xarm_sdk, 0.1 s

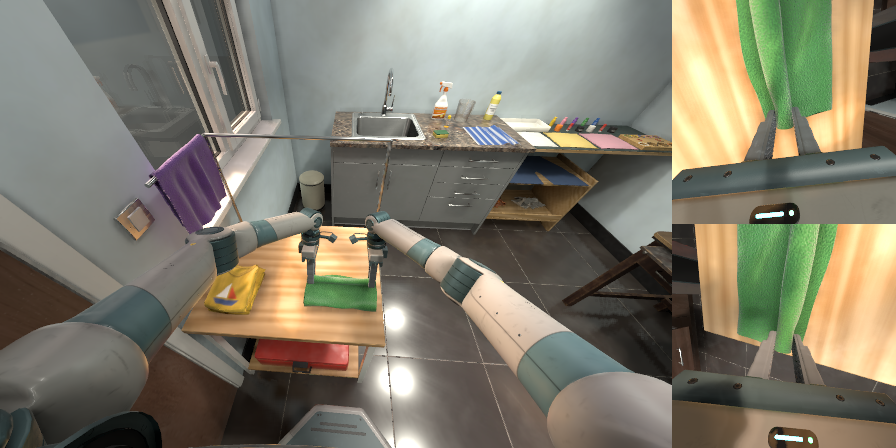R 611 -101 838, -33 0 -94, 94 -1 -33, 27. L 612 138 835, -34 1 -94, -94 0 34, 27. Base. Head 4 45. Camera 139 6 1629, 70 5 -71, 7 -100 0
right.set_servo_cartesian([611.2, -100.7, 838.1, -160.7, 0.2, 89.7])
right.set_gripper_position(181)
left.set_servo_cartesian([612.4, 138.1, 835.2, 160.3, 0.3, -90.1])
left.set_gripper_position(179)
base.move(0.0, 0.0, 0.0)
head.move(4.1, 45.0)

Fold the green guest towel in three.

right.set_servo_cartesian([623.3, -100.6, 838.5, -163.9, 0.0, 89.7])
right.set_gripper_position(200)
left.set_servo_cartesian([624.7, 138.1, 837.6, 163.8, 0.3, -90.1])
left.set_gripper_position(199)
head.move(4.1, 45.1)
